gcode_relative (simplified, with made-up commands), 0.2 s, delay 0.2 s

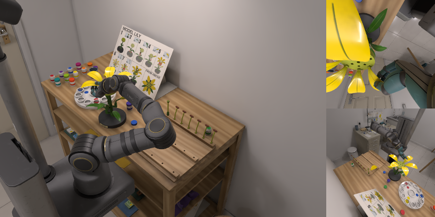R 322 332 241, 24 97 -4, -53 10 -84, 1, tips 14 34 102, 19 47 103, 4 48 102. Base. Camera -238 -669 1022, 54 55 -64, 71 -70 0

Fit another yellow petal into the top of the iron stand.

G91 G1 X0.0 Y0.0 Z0.0 A0.0 B0.0 C0.0 S7.4
M100 (thumb) -0.5 -17.9 5.7
M100 (index) 0.2 8.8 2.0
M100 (middle) 0.8 7.7 2.0
